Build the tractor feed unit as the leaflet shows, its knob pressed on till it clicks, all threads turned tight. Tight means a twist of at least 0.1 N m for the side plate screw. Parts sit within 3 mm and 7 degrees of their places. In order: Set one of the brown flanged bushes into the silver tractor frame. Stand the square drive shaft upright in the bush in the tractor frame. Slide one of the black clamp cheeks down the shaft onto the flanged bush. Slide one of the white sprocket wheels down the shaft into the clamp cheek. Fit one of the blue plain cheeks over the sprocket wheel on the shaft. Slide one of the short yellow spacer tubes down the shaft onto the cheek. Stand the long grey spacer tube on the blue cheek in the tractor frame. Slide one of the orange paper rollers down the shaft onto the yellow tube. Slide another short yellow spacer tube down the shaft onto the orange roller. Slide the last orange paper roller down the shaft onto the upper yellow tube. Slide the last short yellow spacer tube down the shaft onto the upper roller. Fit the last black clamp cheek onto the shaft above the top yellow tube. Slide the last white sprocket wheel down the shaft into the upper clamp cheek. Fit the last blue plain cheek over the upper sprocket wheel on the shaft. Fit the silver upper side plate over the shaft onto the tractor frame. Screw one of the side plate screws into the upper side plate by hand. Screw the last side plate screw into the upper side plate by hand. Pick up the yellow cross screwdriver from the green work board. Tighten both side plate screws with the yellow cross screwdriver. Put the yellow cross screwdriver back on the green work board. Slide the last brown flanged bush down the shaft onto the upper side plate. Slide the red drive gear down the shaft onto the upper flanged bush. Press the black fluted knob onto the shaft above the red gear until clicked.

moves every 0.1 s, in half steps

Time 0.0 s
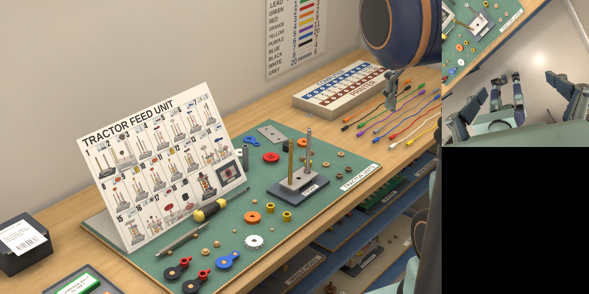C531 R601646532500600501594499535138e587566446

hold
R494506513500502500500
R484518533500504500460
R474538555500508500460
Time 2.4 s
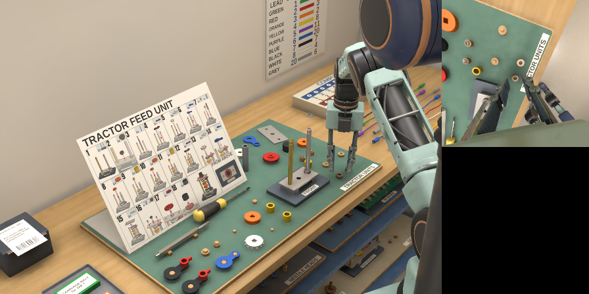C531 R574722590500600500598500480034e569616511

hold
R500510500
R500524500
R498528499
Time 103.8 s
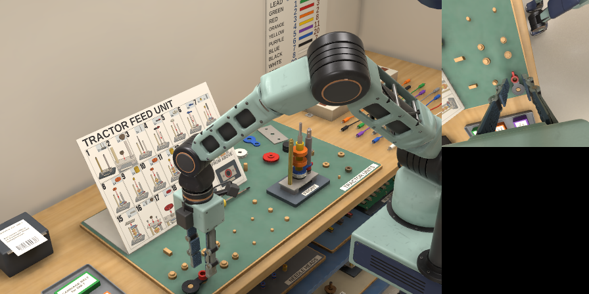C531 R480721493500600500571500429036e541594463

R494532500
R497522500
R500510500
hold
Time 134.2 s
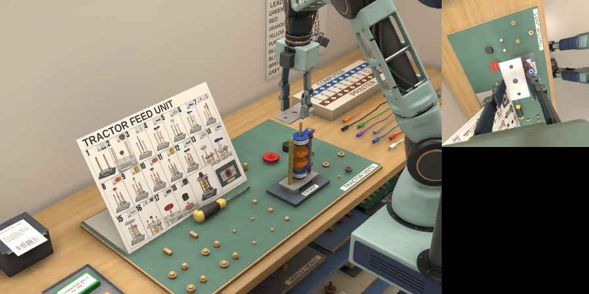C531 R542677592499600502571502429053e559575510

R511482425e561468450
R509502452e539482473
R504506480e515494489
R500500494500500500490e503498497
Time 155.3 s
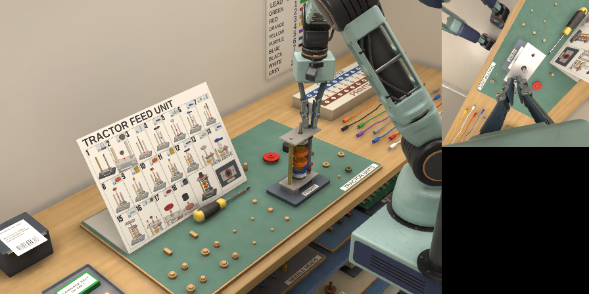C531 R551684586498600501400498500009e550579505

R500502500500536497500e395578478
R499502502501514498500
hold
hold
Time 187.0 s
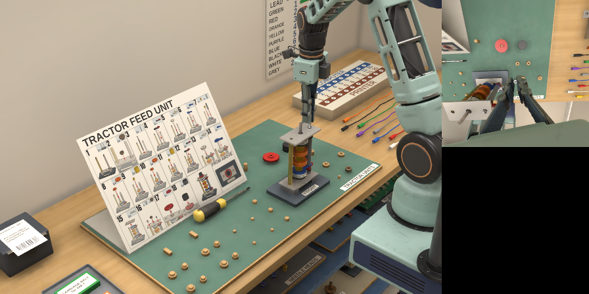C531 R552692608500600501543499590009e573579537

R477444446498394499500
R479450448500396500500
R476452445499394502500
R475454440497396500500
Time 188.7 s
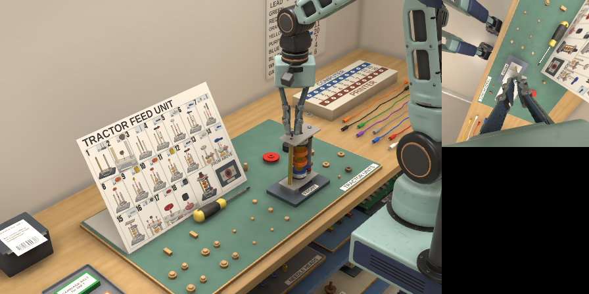C531 R537681573499600501400499505009e586567513

R497514500
R500508500
R500504500
R500502500
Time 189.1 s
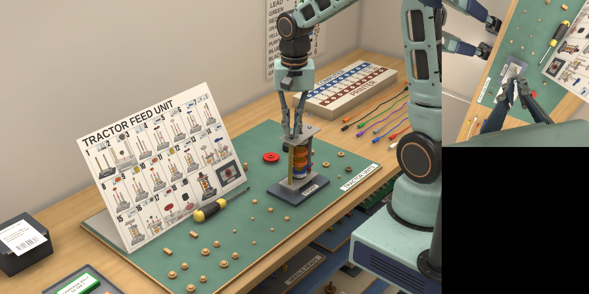C531 R537683573499600501400499505009e585568514

hold
hold
R500502500
R500504500
R500504500
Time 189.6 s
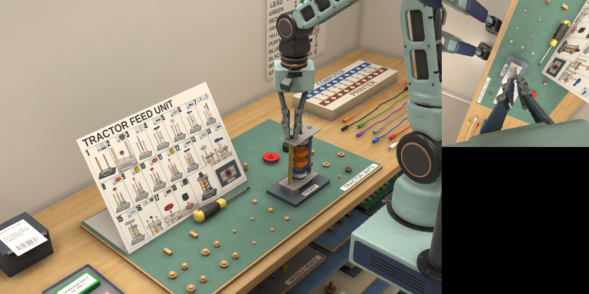C531 R537684573499600501400499505009e585568515

hold
hold
R500502500501546498500
R500502500501592498500
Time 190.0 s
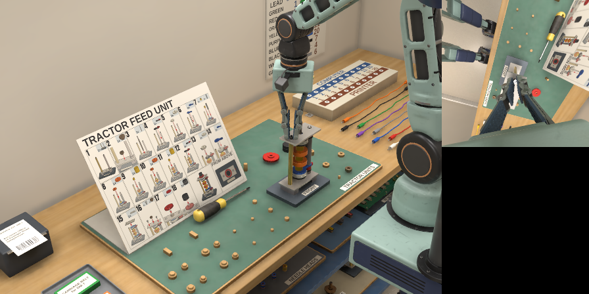C531 R537684573500600502404500529009e585568515

R500502500500608500500
R500502500500610500500
R500502500500612500500
R500502500500612500500
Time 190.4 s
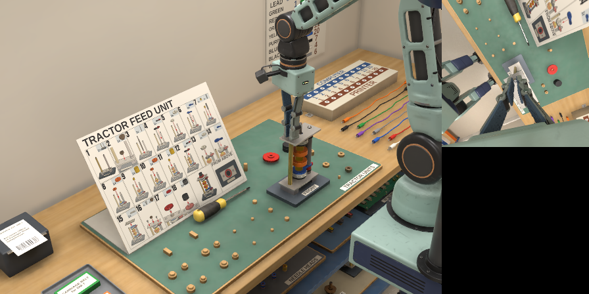C531 R537684573500600501456499590009e584568514

R500502500498612499500
R499502502498610499500
R500502500500608500500
R502502501501612498500
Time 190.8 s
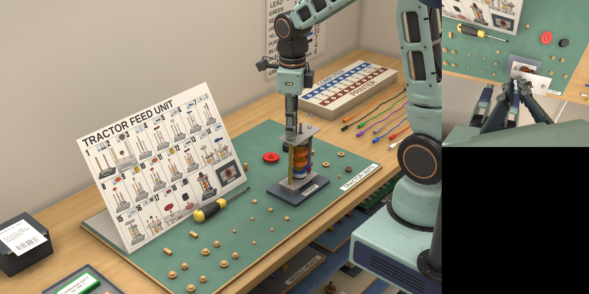C531 R537684573501600500538499593009e582568514

R502502501501612498500
R502502501500610500500
R502502501500612500500
R502502501501610498500
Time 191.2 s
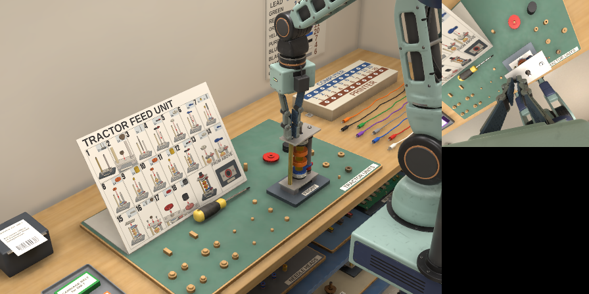C531 R537684573501600499594499534009e581568514

R502502501501612498500
R502502501500610500500
R502502501500608500500
R502502501501608498500
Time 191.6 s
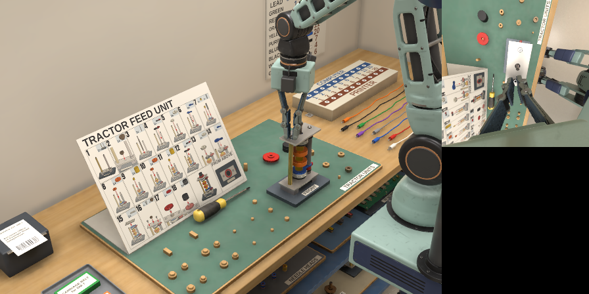C531 R537684573500600499589500454009e580568513

R502502501501612498500
R502500501500612500500
R502500501500610500500
R502500501501610498500
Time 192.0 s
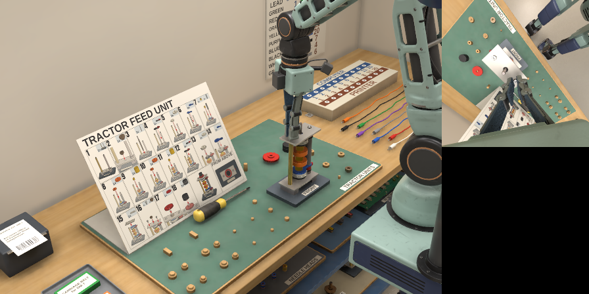C531 R537684573499600499524500403009e580568512

R500500500501610498500
R500500500500610500500
R500500500500610500500
R500500500500602497500
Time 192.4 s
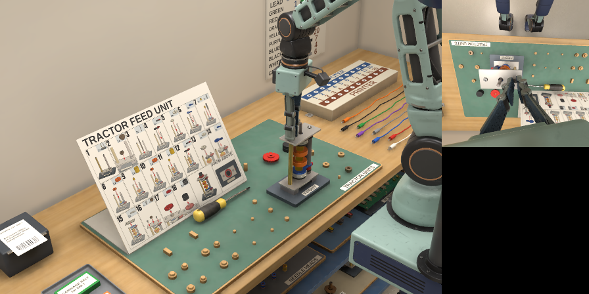C531 R537684573499600500445500416009e579568511

R500500500500566497500
R502500501500522500500
hold
hold
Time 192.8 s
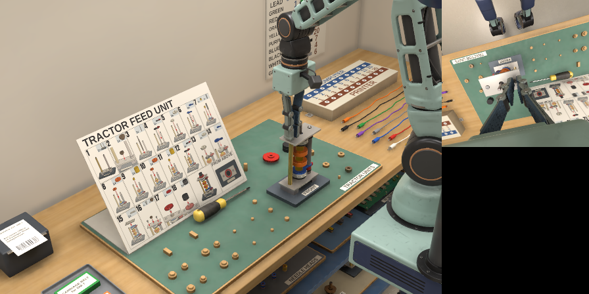C531 R537684573499600500430499428009e579568510

R500500500500500500510
R500500500500500500507
hold
R500500500
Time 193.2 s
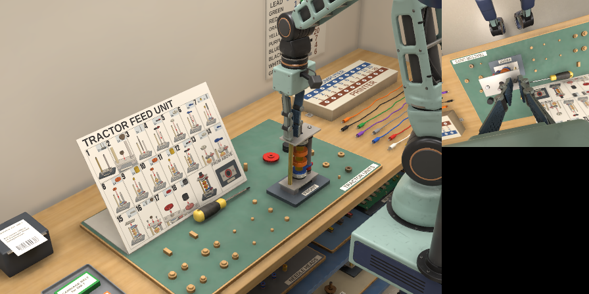C531 R537684573499600500430499428016e579568510

R500500500500474500500
R500500500500428500500
R499500502500396500500
R499500502500384500500
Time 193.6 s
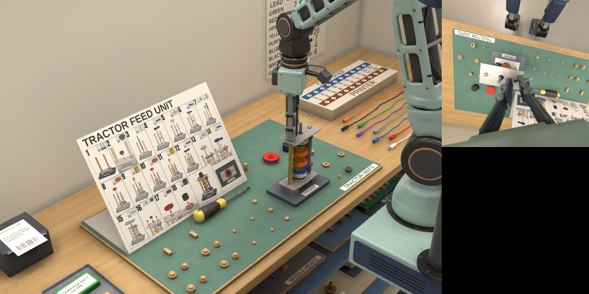C531 R537684573500600500481500402016e579568511

R500500500499384502500
R500500500499384502500
R500500500499384502500
R498500499500386500500
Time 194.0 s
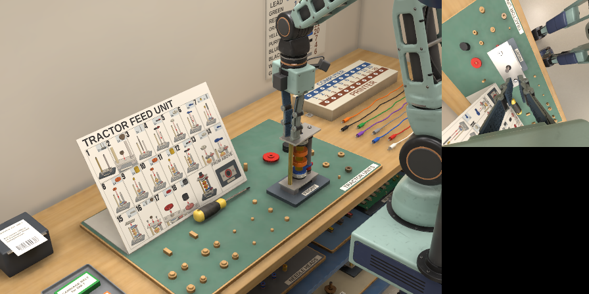C531 R537684573500600499563499422016e580568513

R500500500500384500500
R500500500500382500500
R500500500499382502500
R500500500499382502500
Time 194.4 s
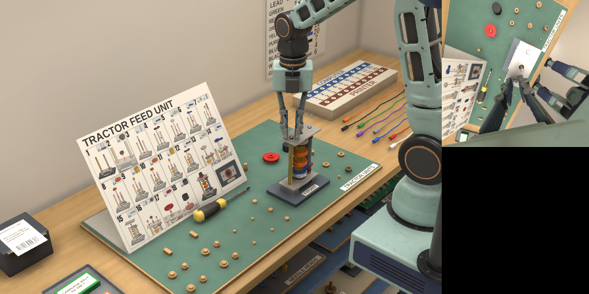C531 R537684573501600499600499500016e581568513

R500500500500384500500
R500500500500384500500
R500500500500384500500
R500500500499386502500
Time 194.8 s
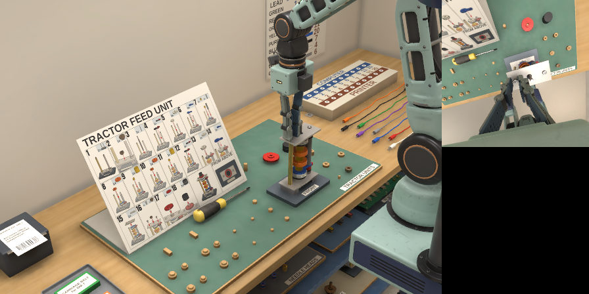C531 R537684573501600500564499577016e582568514

R501500498499384502500
R500500500500384500500
R500500500500384500500
R500500500500382500500
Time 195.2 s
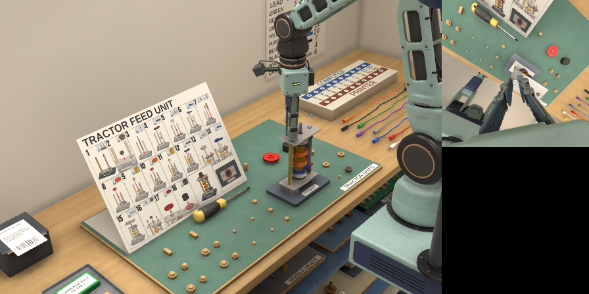C531 R537684573501600501482499598016e583568515

R500500500500386500500
R500498500500384500500
R500498500499384502500
R500500500499384502500
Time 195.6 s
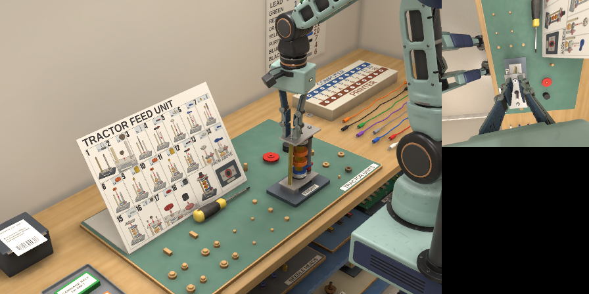C531 R537684573500600501413500549016e584568515

R500500500500410500500
R500500500500458500500
hold
hold
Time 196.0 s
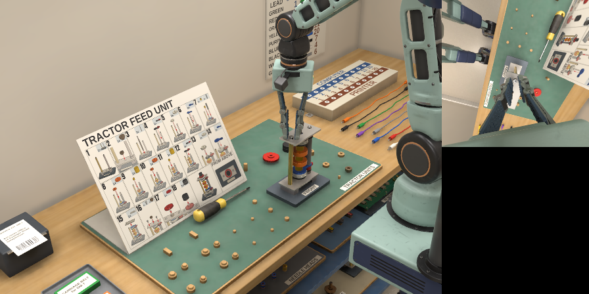C531 R537684573500600501402500521016e585568515

R500500500500500500484
hold
hold
hold
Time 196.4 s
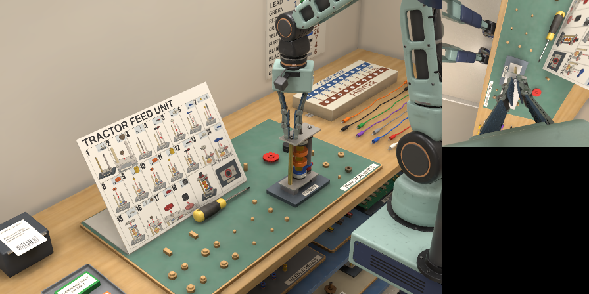C531 R537684573500600501402500520009e585568515

R500500500500508500500
R500500500500548500500
R500500500500588500500
R500500500500608500500
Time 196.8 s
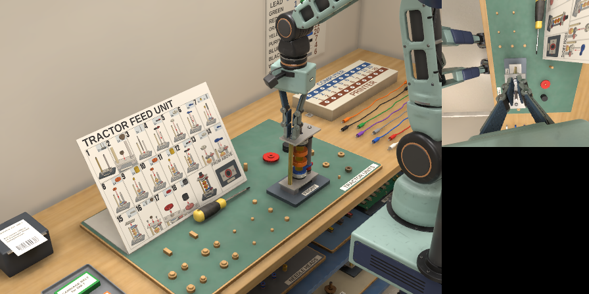C531 R537684573500600501421499561009e584568515

R500500500501608498500
R500500500501610498500
R500500500500610500500
R499500502500610500500
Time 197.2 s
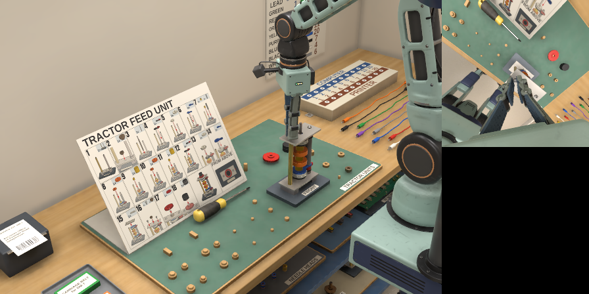C531 R537684573501600501492499600009e583568514

R499500502500612500500
R499500502500610500500e488502495
R499500502500610500500
R499500502500608500500
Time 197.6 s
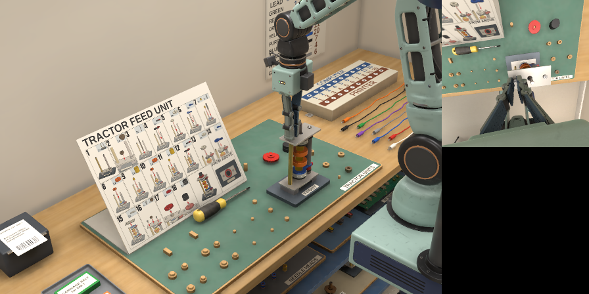C531 R537684573501600500568500573009e581568514

R499500502500610500500
R499500502500610500500
R499500502500610500500
R499500502501612498500
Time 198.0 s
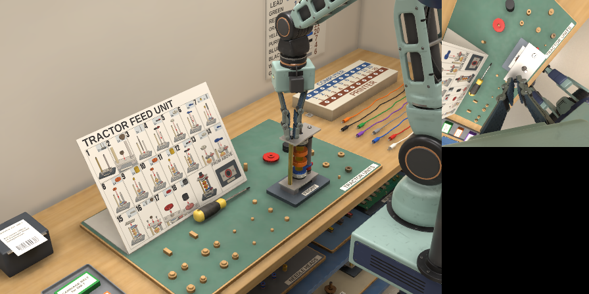C531 R537684573500600499600500499009e581568513

R499500502501612498500
R500500503500608500500
R500500503500610500500
R500500503500610500500
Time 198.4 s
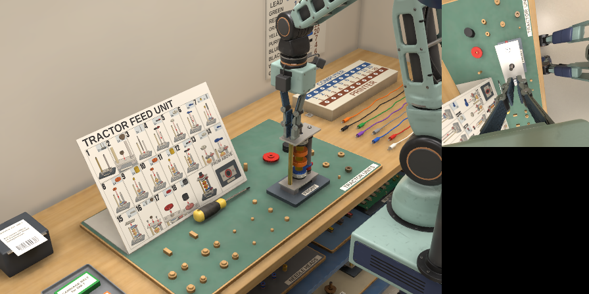C531 R537684573500600499567500425009e580568512

R500500503501610498500
R502502501501612498500
R502502501501612498500
R502502501500610500500
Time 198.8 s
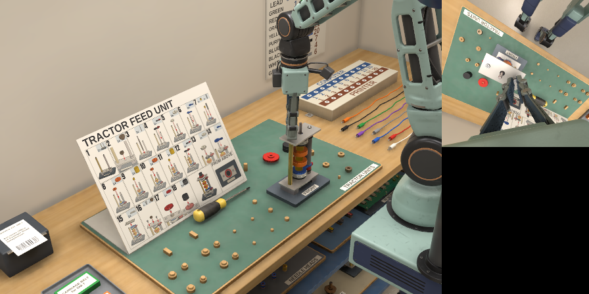C531 R537684573499600499490499400009e579568511

R500502500501604498500
R500502500501566498500
hold
R502502501500504500500
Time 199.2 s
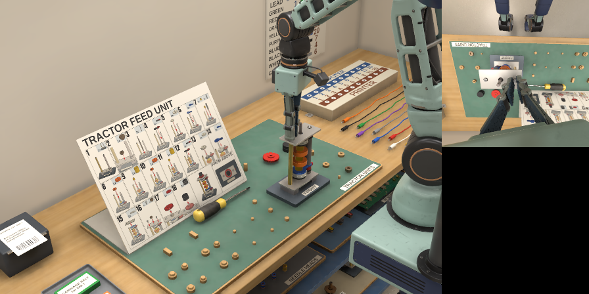C531 R537684573499600500452500412009e579568510

hold
hold
R502502501500498500510
R502502501500498500507
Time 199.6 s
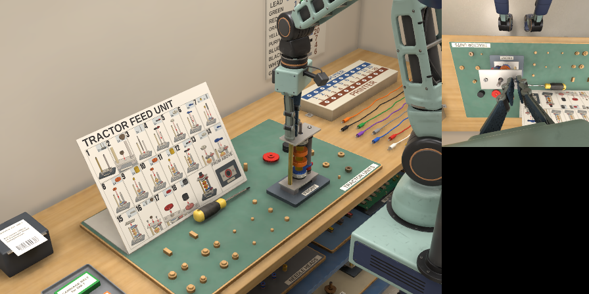C531 R537684573499600500452500412013e579568510

hold
hold
R498502499500490500500
R498500499500452500500
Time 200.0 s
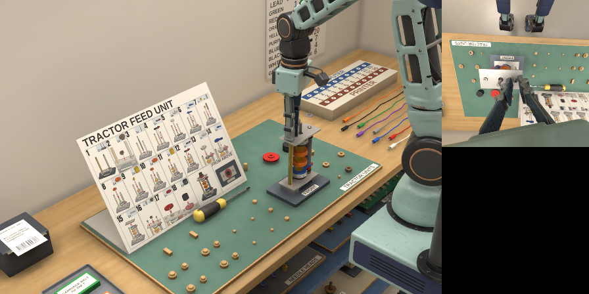C531 R537684573499600500458500409016e579568511

R500500500500410500500
R499500502499390502500
R499498502499390502500
R500500500500388500500
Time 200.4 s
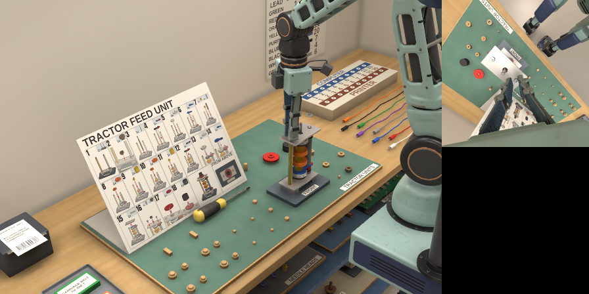C531 R537684574499600499537500407016e579568512

R501500498502386501500
R500500500499388502500
R500500500500388500500
R500502500500388500500
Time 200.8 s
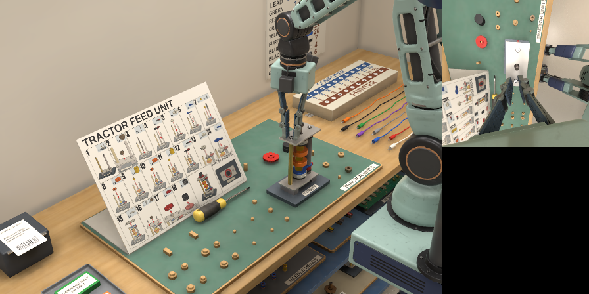C531 R537684574500600500594500466016e580568513

R501500498500386500500
R500500500499386502500
R500500500499390502500
R500500500500388500500
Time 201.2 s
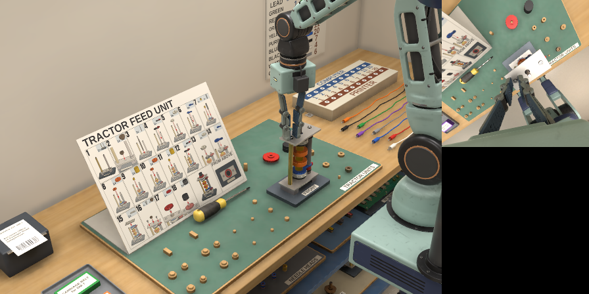C531 R537684573500600499587500549016e581568514

R500500500500388500500
R500500500500390500500
R500500500500386500500
R500500500500388500500
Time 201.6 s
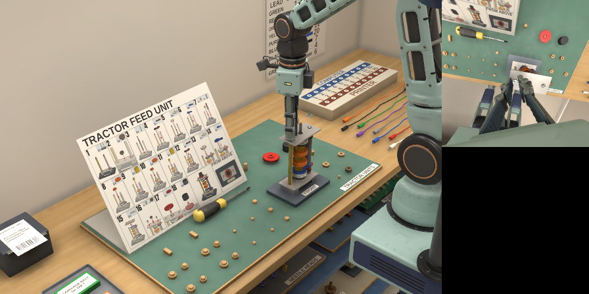C531 R537684573501600500522499598016e582568514

R500500500499388502500
R500500500499388502500
R500500500502388501500
R500500500502388501500
